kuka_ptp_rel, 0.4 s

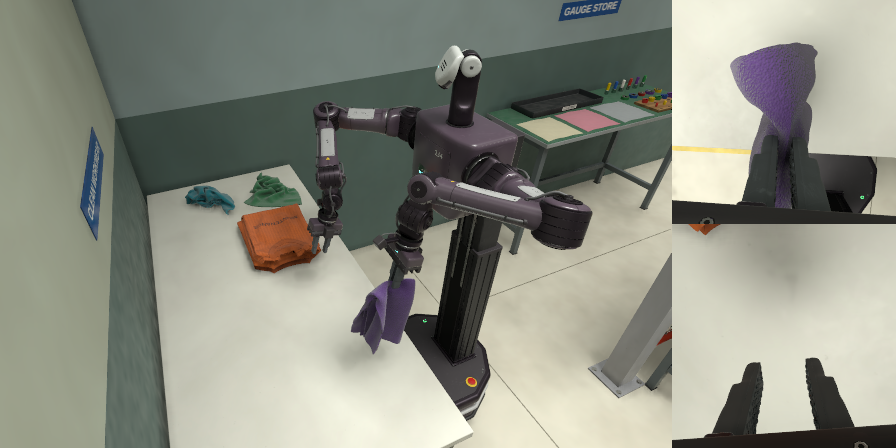R joints 94 38 -111 111 -67 -18 71, 471 -136 968, 26 0 -96, -96 0 -26, 32. L joints 137 66 -123 134 -80 9 -27, 399 255 1131, 21 -1 -98, -3 -100 0, 9. Torso joints 826. Base. Camera 831 936 1921, -30 -74 -60, -92 39 -3

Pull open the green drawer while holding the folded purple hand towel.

R: PTP_REL {A1 -0.12, A2 -0.02, A3 -0.08, A4 -0.14, A5 0.16, A6 -0.07, A7 -0.14}
L: PTP_REL {A1 19.11, A2 9.54, A3 -16.08, A4 4.89, A5 -3.44, A6 0.85, A7 -6.61}
L: GRIP(6.2)
SET_torso({t1 1.0})
